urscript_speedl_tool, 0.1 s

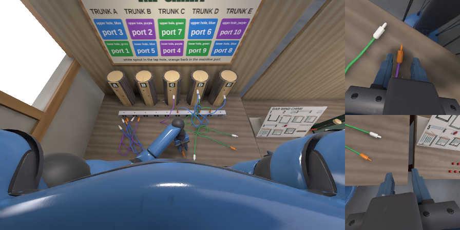R 550 646 114, 22 84 50, 91 -36 20, 36. L 72 809 163, 18 87 -47, -93 -1 -36, 36. Base. Head 0 62. Camera 1738, 0 88 47, 100 0 0

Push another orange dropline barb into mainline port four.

speedl(in_tool([0.000, 0.000, 0.000, 0.00, 0.00, 0.00]), a=5) # right
rq_move(159) # right
speedl(in_tool([-0.014, -0.003, 0.039, 0.00, 0.00, 0.00]), a=5) # left
rq_move(157) # left
set_base([0.000, 0.000, 0.00])
set_head([0.00, 0.00])
